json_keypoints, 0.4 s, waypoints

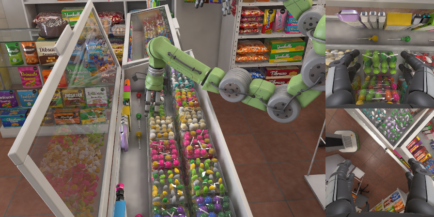R 662 -79 437, 5 6 -100, 100 0 5, 126, tips 18 -74 147, 18 74 147, -18 74 147, -18 -74 147. L 643 360 141, 11 11 -99, 70 -71 0, 95, tips 18 56 147, 18 -55 149, -18 -57 149, -18 58 149. Camera -125 1151 832, 56 -63 -54, -75 -66 -1
{"right": {"points": [655.9, -86.2, 556.9, 589.3, -79.6, 433.4, 735.2, -79.0, 441.1], "thumb": [18.4, -73.8, 146.7], "index": [18.4, 73.6, 146.7], "middle": [-18.4, 73.6, 146.7], "ring": [-18.4, -73.6, 146.7]}, "left": {"points": [629.9, 347.1, 259.4, 683.8, 319.0, 141.0, 602.6, 400.8, 140.6], "thumb": [18.2, 56.1, 147.5], "index": [18.4, -55.2, 148.7], "middle": [-18.4, -57.1, 148.7], "ring": [-18.4, 57.7, 148.6]}}

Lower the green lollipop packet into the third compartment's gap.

{"right": {"points": [655.4, -86.6, 556.8, 588.6, -80.0, 433.3, 734.5, -79.4, 440.9]}, "left": {"points": [626.8, 343.9, 305.7, 688.0, 310.1, 187.2, 593.1, 405.7, 187.5], "thumb": [18.2, 65.7, 146.5], "index": [18.4, -64.7, 146.6], "middle": [-18.4, -65.2, 146.5], "ring": [-18.4, 66.4, 146.4]}}
